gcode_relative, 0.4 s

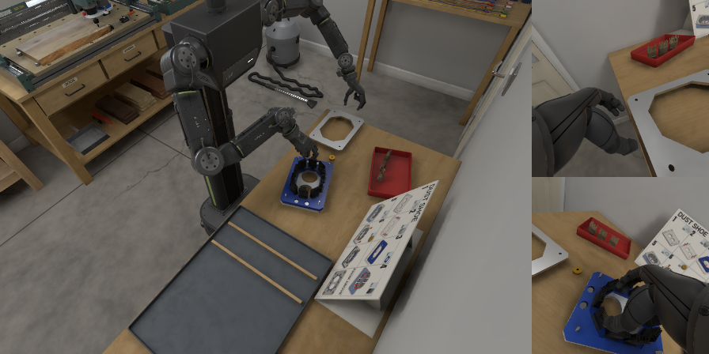R 415 -3 967, -5 16 -99, 99 11 -3, 50, tips 12 8 104, 20 70 105, 5 71 105, -8 33 55, -18 33 50. L 406 421 906, 1 -42 -91, -99 -11 5, 50, tips 13 -8 105, 20 -71 105, 5 -71 105, -8 -34 55, -18 -33 50. Base. Camera 831 -752 1873, -40 48 -78, 80 59 -5

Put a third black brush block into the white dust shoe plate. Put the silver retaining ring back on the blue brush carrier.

T1 G91 G1 X-3.7 Y90.2 Z-18.3 A10.8 B1.2 C-9.2 S49.9
T2 G91 G1 X-0.1 Y0.3 Z-0.1 A0.0 B0.0 C0.0 S49.9
